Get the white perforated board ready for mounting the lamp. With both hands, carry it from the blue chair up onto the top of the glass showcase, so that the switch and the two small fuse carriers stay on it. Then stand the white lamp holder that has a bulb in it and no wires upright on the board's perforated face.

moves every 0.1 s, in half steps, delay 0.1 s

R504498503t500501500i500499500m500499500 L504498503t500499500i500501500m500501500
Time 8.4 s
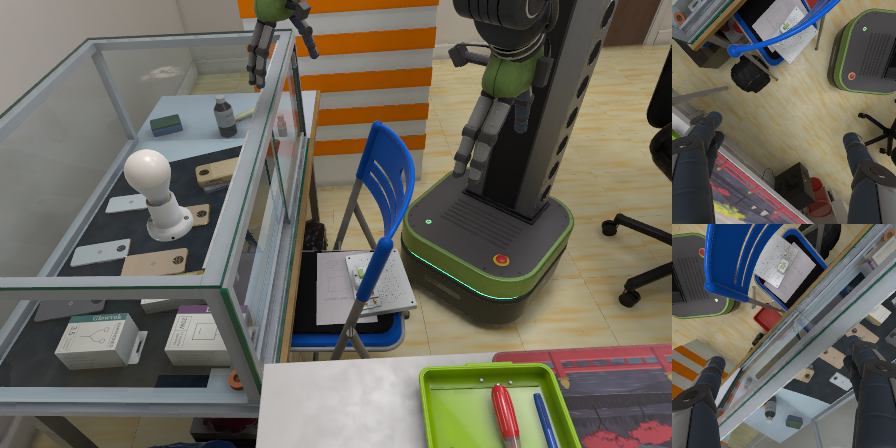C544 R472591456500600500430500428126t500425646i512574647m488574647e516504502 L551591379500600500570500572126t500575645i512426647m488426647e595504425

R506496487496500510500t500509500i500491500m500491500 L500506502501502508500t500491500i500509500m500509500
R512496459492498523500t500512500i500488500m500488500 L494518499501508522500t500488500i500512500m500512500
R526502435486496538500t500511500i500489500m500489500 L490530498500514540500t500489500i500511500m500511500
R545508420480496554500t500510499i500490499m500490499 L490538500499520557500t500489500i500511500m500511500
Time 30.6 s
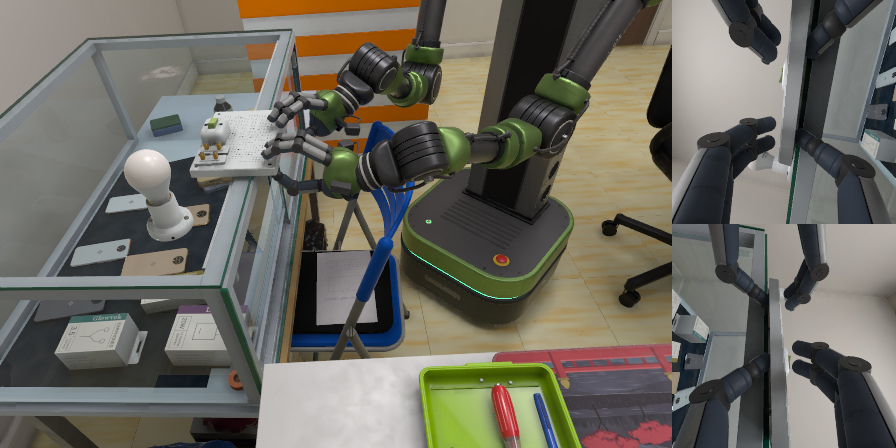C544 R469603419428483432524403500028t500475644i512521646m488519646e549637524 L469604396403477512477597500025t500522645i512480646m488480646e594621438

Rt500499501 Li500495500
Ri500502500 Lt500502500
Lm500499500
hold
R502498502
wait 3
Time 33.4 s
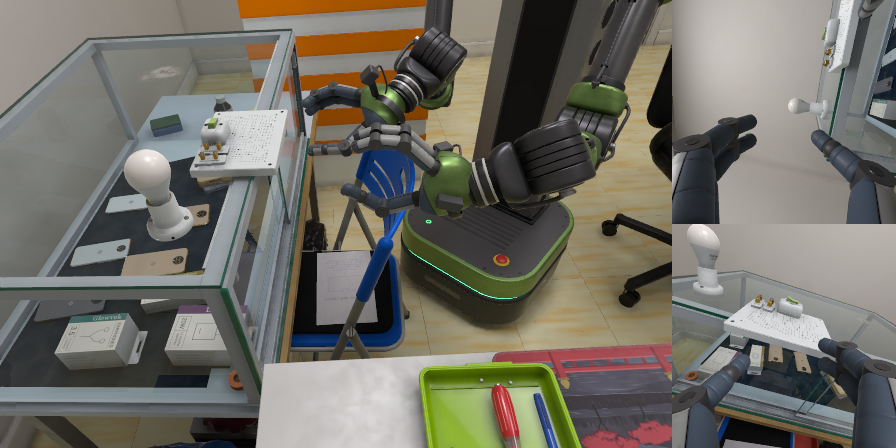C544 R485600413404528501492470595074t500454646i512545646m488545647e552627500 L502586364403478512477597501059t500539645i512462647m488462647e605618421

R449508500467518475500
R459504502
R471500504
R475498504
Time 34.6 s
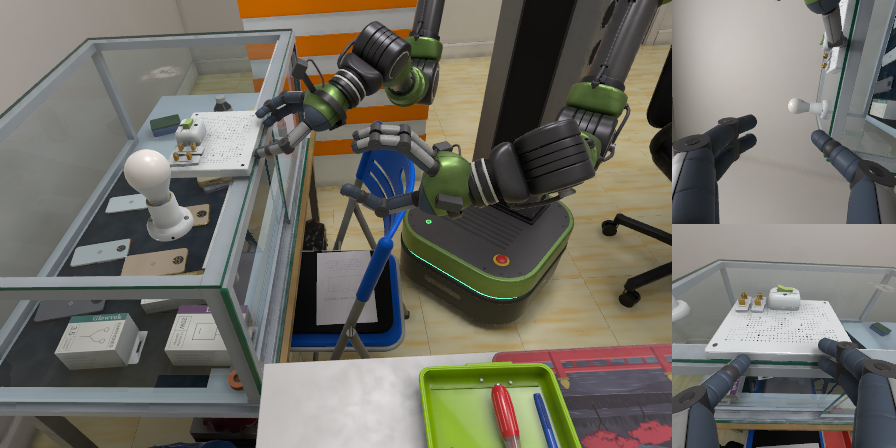C544 R463602413409542505500488599074t500454646i512545646m488545647e541622496 L502586364403478512478597501059t500539645i512462647m488462647e605618422

R444498506
R451498505
R459498506
R467498503
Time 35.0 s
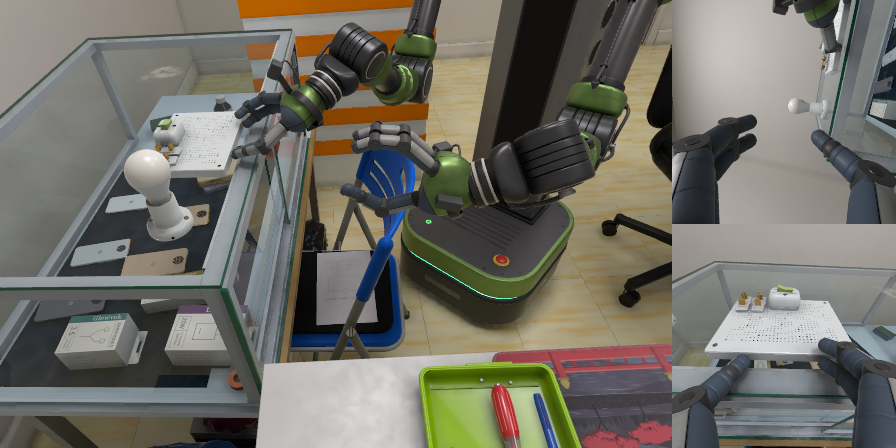C544 R453602414409542505500488599074t500454646i512545646m488545647e536620495 L502586364403478512478597501059t500539645i512462647m488462647e605618422

R479498503
hold
hold
hold
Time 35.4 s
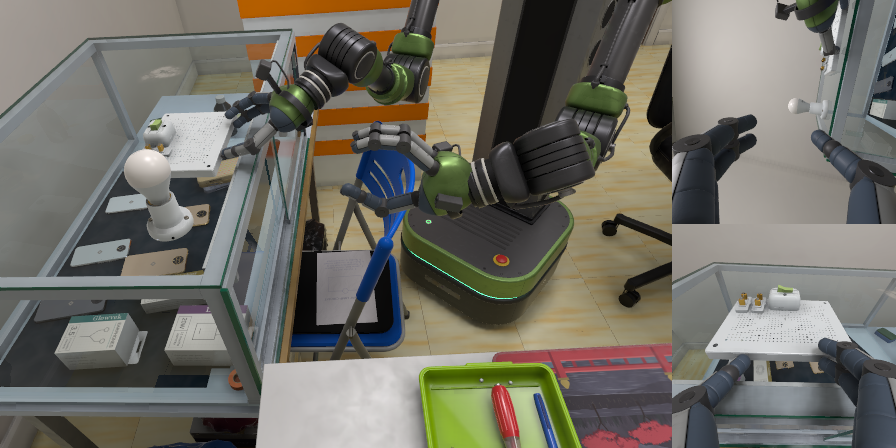C544 R451602414409542505500488599074t500454646i512545646m488545647e535620495 L502586364403478512478597501059t500539645i512462647m488462647e605618422

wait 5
R512480488498496502500
R523462467497492504500
R525456433493484507500
R515464403490476511500
R506476382488468512500
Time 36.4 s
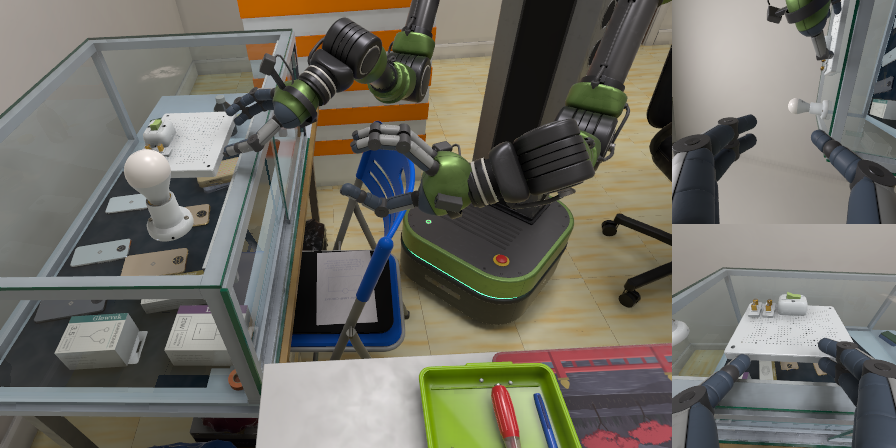C544 R453597409409541500496489599074t500454646i512545646m488545647e535618493 L502586364403478512478597501059t500539645i512462647m488462647e605618422

R503484373486466514500 L499498504
R506490371486464514500
R505494375486464514500
R495496390486470512500
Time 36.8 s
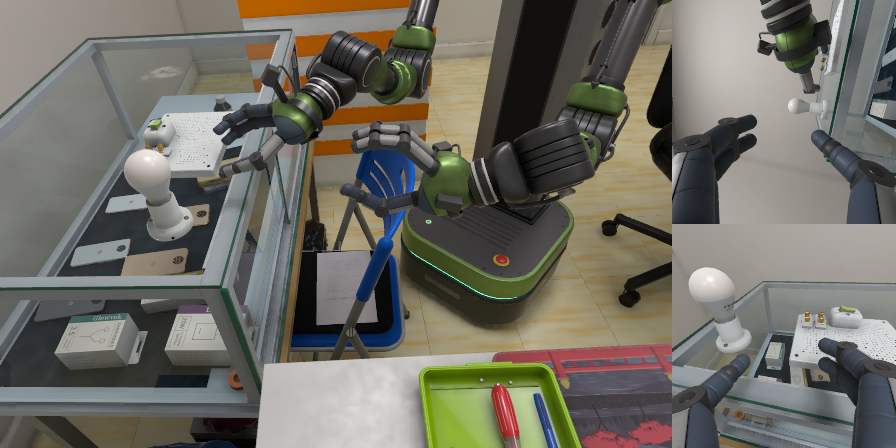C544 R454594388407533481479495598074t500454646i512545646m488545647e534612487 L502586364403478512478597501059t500539645i512462647m488462647e605618422

R483500410489476508500
R482502445493486505500
hold
hold
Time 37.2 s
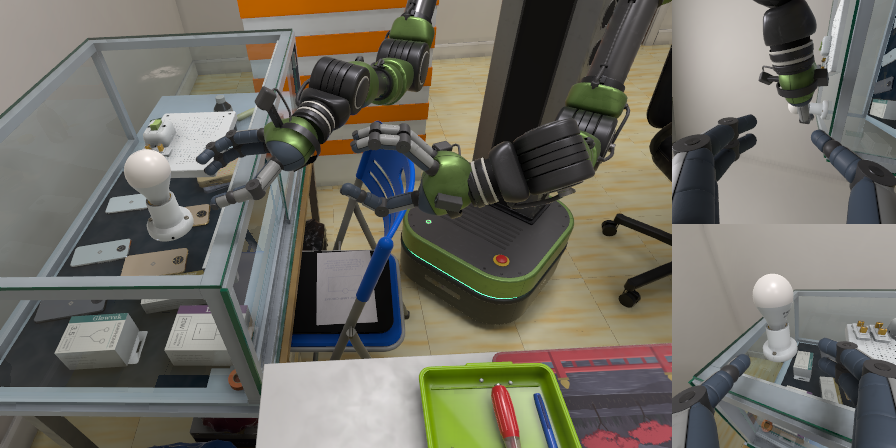C544 R452594371410526467465499594074t500454646i512545646m488545647e531605481 L502586364403478512478597501059t500539645i512462647m488462647e605618422

L502496502
hold
hold
R479508493500498500500t500505500i500495500m500495500
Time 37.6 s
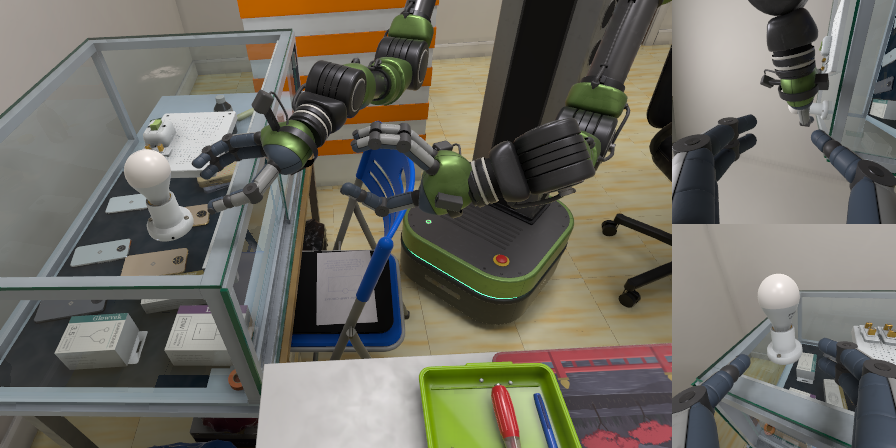C544 R452594370410526465464500593074t500454646i512545646m488545647e531604481 L502586364403478512477597501059t500539645i512462647m488462647e606618422

R460518486
R441518479i500495500m500495500
R437514478498498500500t500505500i500495500m500495500
R443506479t500505500i500495500m500495500
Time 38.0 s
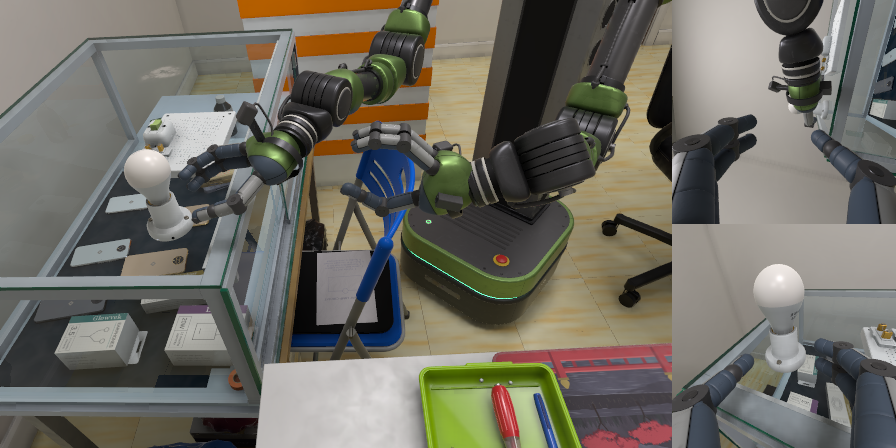C544 R445597367410526465463500593065t500458646i512541646m488541647e528600479 L502586364403478512478597501059t500539645i512462647m488462647e605618422

R452502484t500501500i500499500m500499500
R469498491500500500500t500506499i500495500m500495500
R486498498t500502500i500498500m500498500
Rt500505500i500496500m500496500
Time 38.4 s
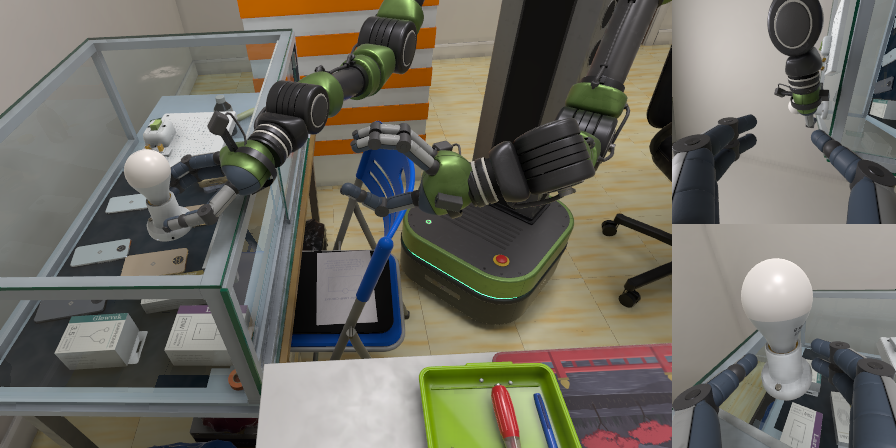C544 R437598364410526464463500593056t500463645i512536647m488537647e523592476 L502586364403478512478597501059t500539645i512462647m488462647e606618422

Rt500499500i500499500m500499500
Ri500501500
Ri500501500m500501500
Rt500505500i500495500m500495500
Rt500505500i500495500
Rt500505500i500495500m500495500
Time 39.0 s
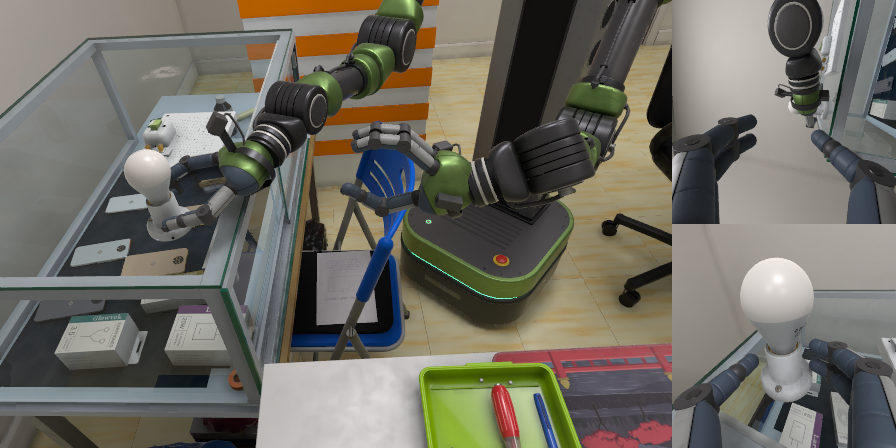C544 R437598364410526464463500593053t500464645i512535647m488535647e522591476 L502586364403478512477597501059t500539645i512462647m488462647e606618422

Rt500505500i500495500m500495500
Rt500505500i500495500m500495500
Rt500505500i500495500m500495500
Rt500505500i500495500m500495500
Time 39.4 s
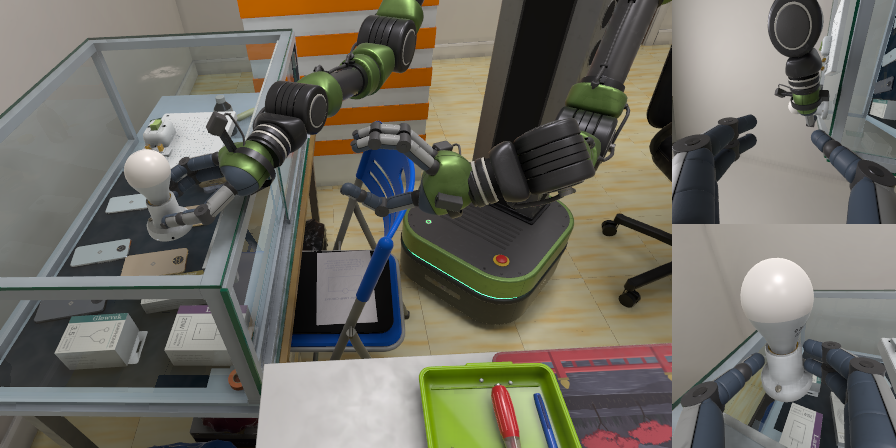C544 R437598364410526464463500593040t500471645i512528647m488528647e522591476 L502586364403478512477597501059t500539645i512462647m488462647e606618422

Rt500505500i500495500m500495500
Rt500499500i500495500m500500499
Rt500504499i500497499m500497499
Rt500511497i500493498m500492498
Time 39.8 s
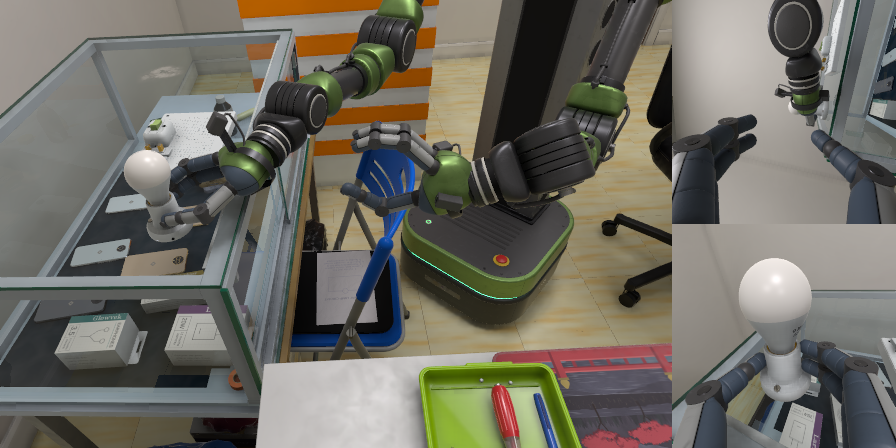C544 R437598364410526464463500593035t500472646i512524647m488526647e522591476 L502586364403478512477597501059t500539645i512462647m488462647e606618422

Rt500518494i500489496m500487497
R502494502t500518494i500487496m500486496
R502486502i500486496m500485496
R502472502
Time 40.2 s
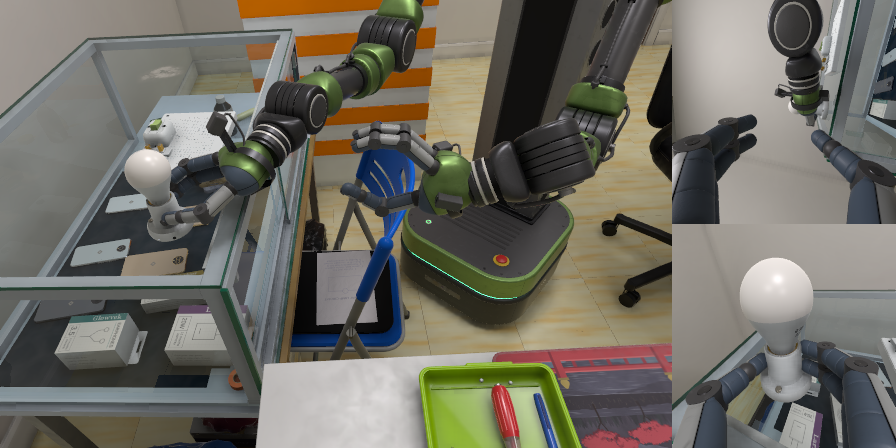C544 R437598363410526464463500593032t500476645i512524647m488525646e522591476 L502586364403478512477597501059t500539645i512462647m488462647e606618422

R501452504
R501452504
R501466504
hold
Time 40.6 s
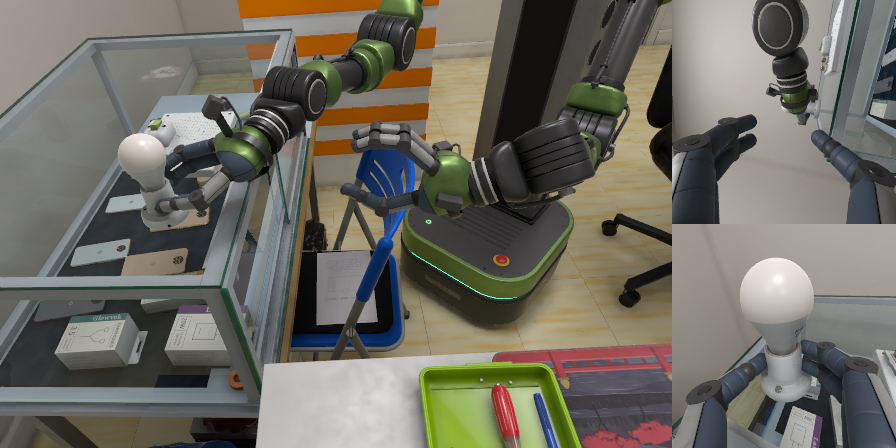C544 R437591363410526464463500593032t500475645i512524647m488525647e522590475 L502586364403478512477597501059t500539645i512462647m488462647e606618422

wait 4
R501496504
hold
hold
hold
R501476508
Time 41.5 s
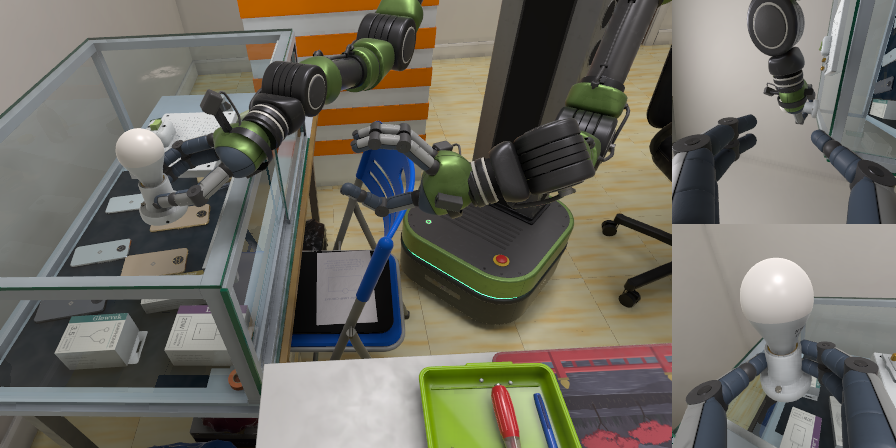C544 R437590364410526464463500593032t500475645i512524647m488525647e522590475 L502586364403478512477597501059t500539645i512462647m488462647e606618422

R500454516
R500438540
R498438566
R498454593
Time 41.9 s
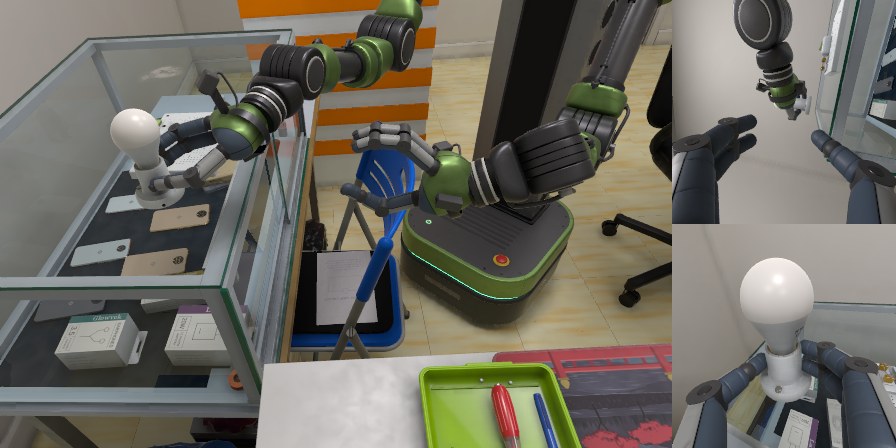C544 R437582369410526464463500593032t500475645i512524647m488525647e522593477 L502586364403478512477597501059t500539645i512462647m488462647e606618422

R497472609
R498488615
R496496619
R496498619
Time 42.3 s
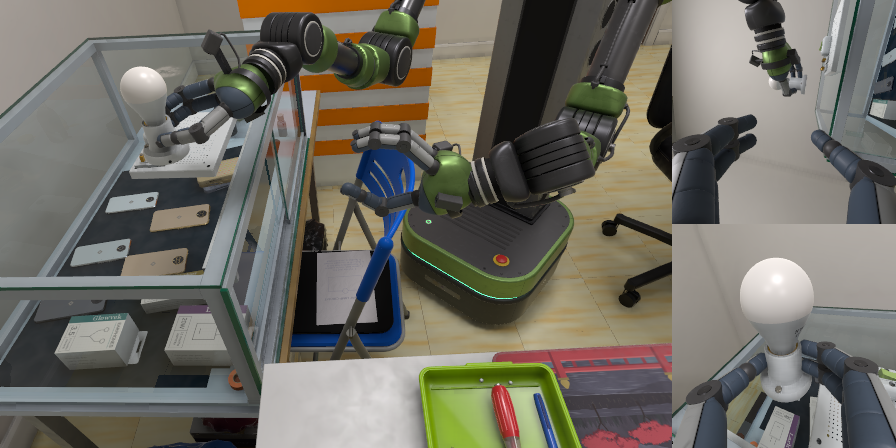C544 R437579384410526464463500593032t500475645i512524647m488525647e522602484 L502586364403478512478597501059t500539645i512462647m488462647e606618422

R496500621
R498502619
R498510617
R498532603500502500500
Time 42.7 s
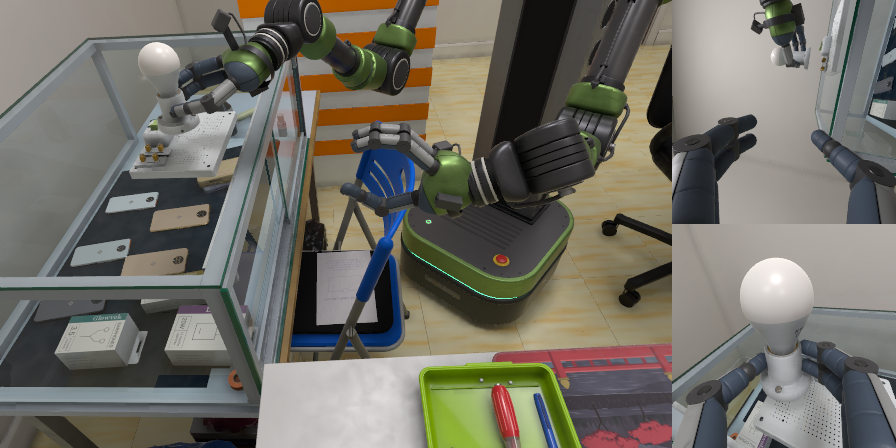C544 R436579404410526464463500593032t500475645i512524647m488525647e522613495 L502586364403478512478597501059t500539645i512462647m488462647e605618422

R497556583
R498570554
R499568530
R500552512
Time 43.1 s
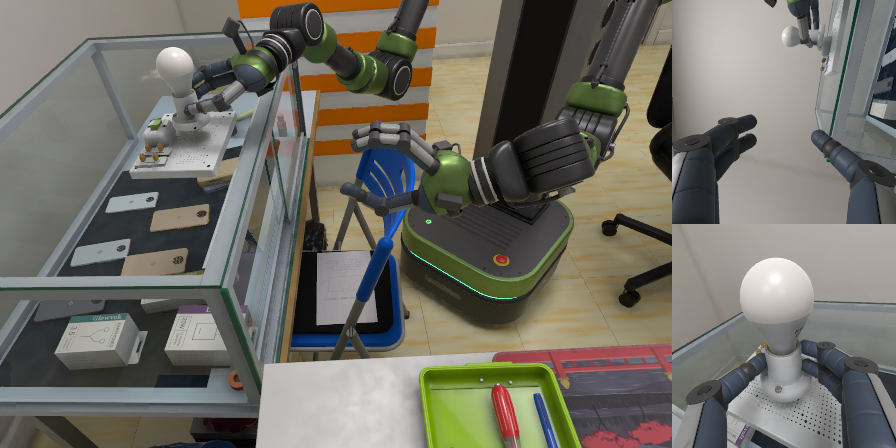C544 R436588417410526464463500593032t500475645i512524647m488525647e525622506 L502586364403478512478597500059t500539645i512462647m488462647e605618422

R501532504
R502514502
R502508502
hold
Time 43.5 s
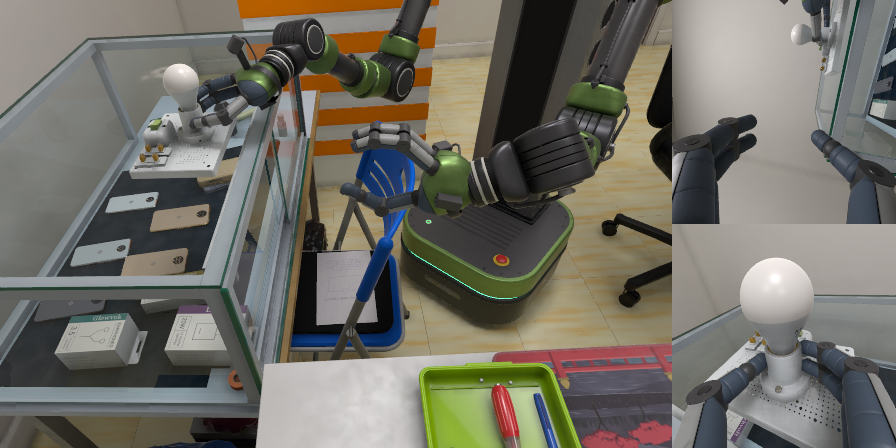C544 R436594418410526464463500593032t500475645i512524647m488525647e527625509 L502586364403478512478597501059t500539645i512462647m488462647e605618422

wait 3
Rt500512497i500489497m500489497
Rt500504499i500496499m500496499
Rt500499500i500501500m500501500
Rt500498500i500502500m500502500
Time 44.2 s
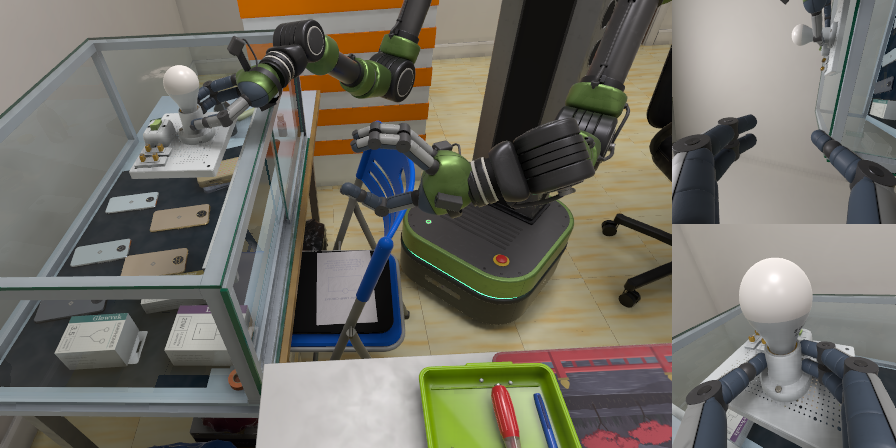C544 R436594418410526465463500593034t500474645i512525647m488526647e528625509 L502586364403478512478597501059t500539645i512462647m488462647e605618422

Rt500497500i500503500m500503500
Rt500496500i500504500m500504500
Rt500488500i500512500m500511500
Rt500482500i500518500m500517500
hold
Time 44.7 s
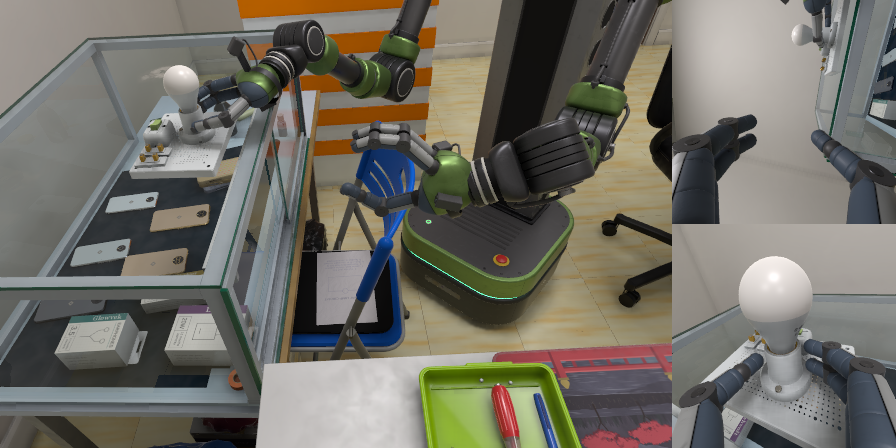C544 R436594418410526465463500593050t500466645i512532647m488533647e528625509 L502586364403478512478597501059t500539645i512462647m488462647e605618422

Rt500491500
hold
hold
R504498503
R521494509
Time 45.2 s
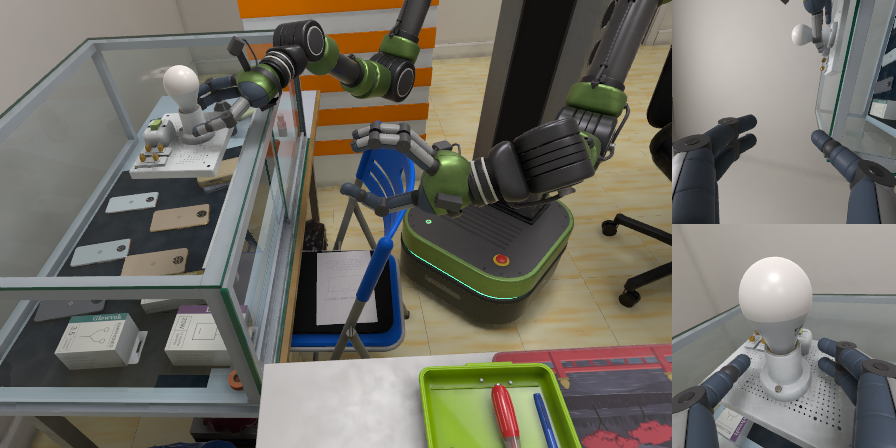C544 R436594418410526465463500593074t500454645i512545647m488545647e528625509 L502586364403478512478597501059t500539645i512462647m488462647e605618422

R544488519
R568480529
R584472533 L502498502
R590466536
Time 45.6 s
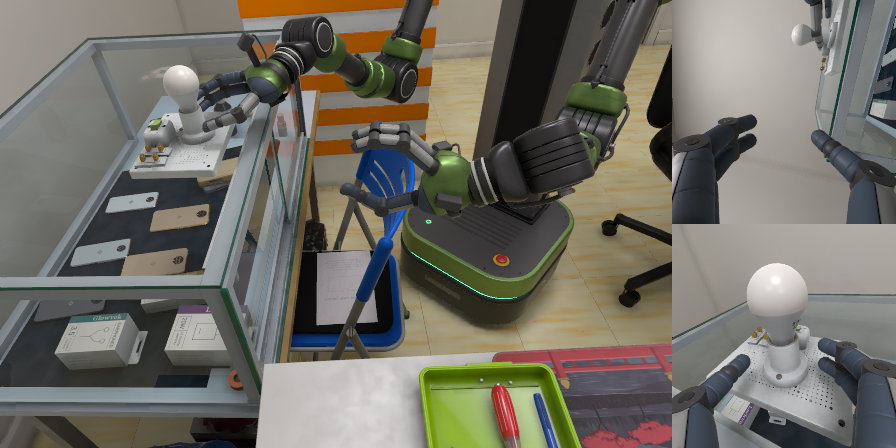C544 R441593420410526464463500593074t500454645i512545647m488545647e530627511 L502586364403478512478597501059t500539645i512462647m488462647e605618422

R590462536
R578462532
R566466528
R542476519
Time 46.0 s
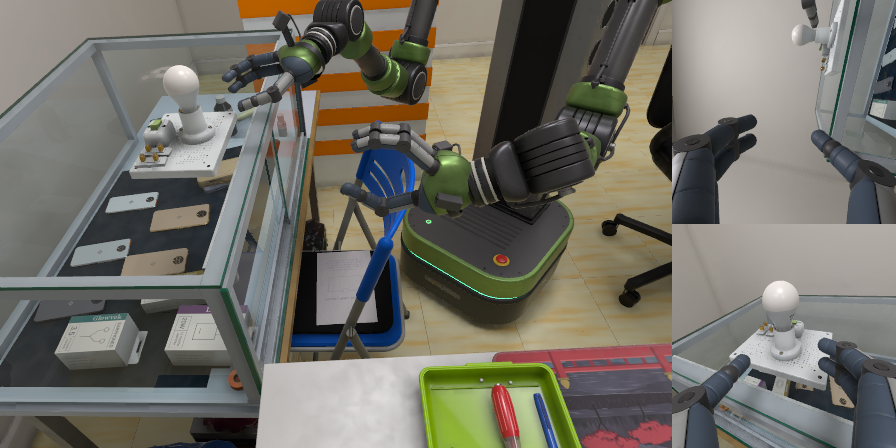C544 R456587426410526464463500593074t500454645i512545647m488545647e537631514 L502586364403478512477597501059t500539645i512462647m488462647e605618422

hold
R507494505
hold
R502498502
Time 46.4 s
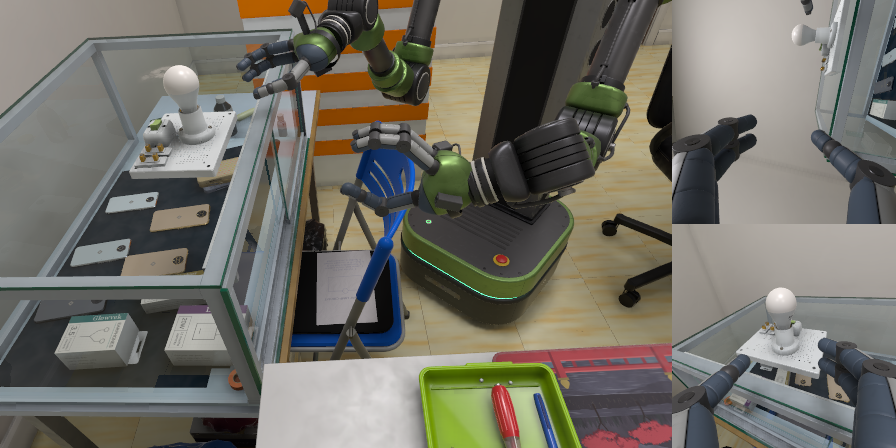C544 R461584428410526464463500593074t500454645i512545647m488545647e539632514 L502586364403478512478597501059t500539645i512462647m488462647e605618422

hold
hold
hold
R500500500
